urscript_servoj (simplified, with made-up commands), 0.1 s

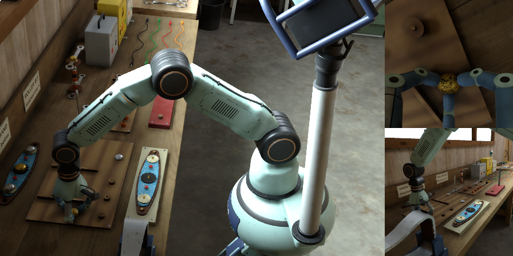R joints -4 42 85 -1 45 -21, 553 40 3, -1 0 -100, 90 43 -1, 29, tips 0 -23 133, 19 11 133, -19 11 133. Torso joints 273. Base. Camera 379 1095 1090, -12 -80 -59, -99 9 8
servoj([-0.0699, 0.7309, 1.4852, -0.0134, 0.7918, -0.3676])
rq_move(203)
set_thumb([0.000, -0.023, 0.133])
set_index([0.019, 0.011, 0.133])
set_middle([-0.019, 0.011, 0.133])
set_torso([0.273])
set_base([0.000, 0.000, 0.0000])

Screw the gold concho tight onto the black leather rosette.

rq_move(231)
set_thumb([0.000, -0.021, 0.131])
set_index([0.014, 0.008, 0.130])
set_middle([-0.015, 0.009, 0.130])
